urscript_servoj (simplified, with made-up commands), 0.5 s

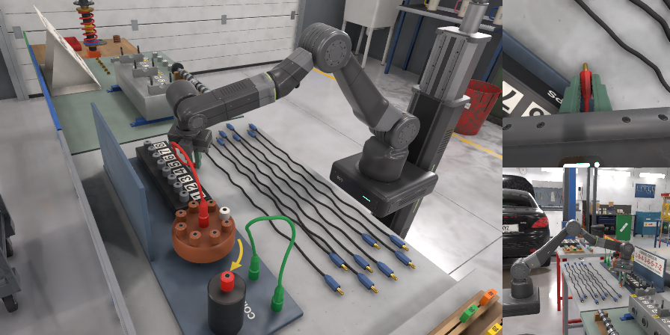R joints 8 58 46 -10 84 -51, 691 -190 28, -16 -15 -98, -71 71 0, 15. Torso joints 337. Base. Camera 1021 575 590, -47 -68 -57, -84 53 6
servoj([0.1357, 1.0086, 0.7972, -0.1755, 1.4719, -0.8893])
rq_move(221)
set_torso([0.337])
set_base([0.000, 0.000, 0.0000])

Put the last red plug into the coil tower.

servoj([0.1156, 0.9366, 0.7728, -0.0994, 1.5043, -0.9123])
rq_move(254)
